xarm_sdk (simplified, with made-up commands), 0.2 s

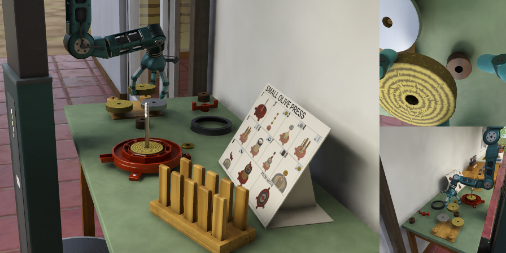R 343 66 133, -7 11 -99, -53 -85 -5, 104, tips 0 -65 152, 46 26 152, -54 31 152. Base. Camera -460 -1731 723, 45 82 -35, 88 -47 3
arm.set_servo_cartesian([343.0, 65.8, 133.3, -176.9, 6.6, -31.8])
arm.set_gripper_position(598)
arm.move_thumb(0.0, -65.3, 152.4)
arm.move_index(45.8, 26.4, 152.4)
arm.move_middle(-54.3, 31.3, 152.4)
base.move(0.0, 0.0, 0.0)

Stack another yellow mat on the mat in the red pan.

arm.set_servo_cartesian([338.7, 14.8, 145.2, -177.7, 6.0, -39.9])
arm.set_gripper_position(504)
arm.move_thumb(0.0, -59.3, 152.4)
arm.move_index(44.8, 25.4, 152.4)
arm.move_middle(-46.6, 24.5, 152.3)
